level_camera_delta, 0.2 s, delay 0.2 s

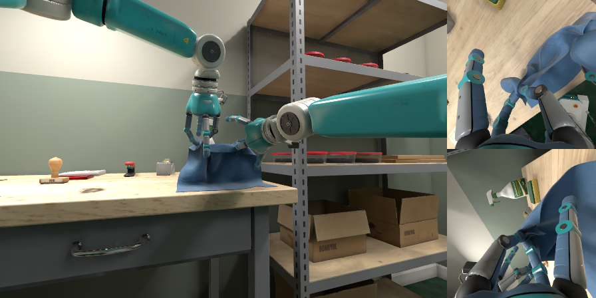R 52 -42 534, -42 13 90, -75 50 -43, 0, tips 0 -4 125, 83 0 119, 0 9 125, -75 0 122. L -57 -42 508, -9 91 40, 97 -1 25, 0, tips 0 1 121, 78 0 121, 0 -12 121, -78 0 121. Camera 976, 0 -5 100, 100 0 0

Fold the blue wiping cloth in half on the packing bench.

R501520501500501500500t500516490i501500499m500477486r500500501 L500520503500502500500t500480484i500500500m500531476r500500500
